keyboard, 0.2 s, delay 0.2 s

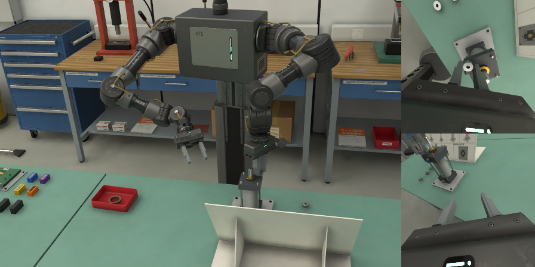R -68 891 1480, 31 50 -81, -93 0 -36, 58. L 156 849 1308, 0 100 0, -76 0 -66, 23. Camera 1018, -3 47 88, 100 6 0

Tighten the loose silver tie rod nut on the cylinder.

L> z15
